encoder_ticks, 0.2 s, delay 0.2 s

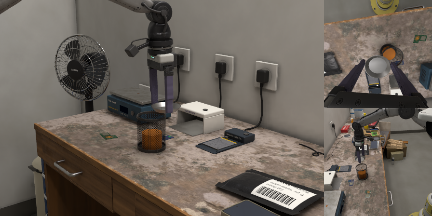R joints -28 51 0 62 0 64 -5, 524 276 141, 3 2 -100, -53 85 0, 77. Camera 646 -822 448, -11 96 -28, 99 11 0
1733,2629,2051,2755,2052,2781,1996,77

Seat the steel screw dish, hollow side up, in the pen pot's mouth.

1704,2600,2070,2800,2051,2745,2025,74
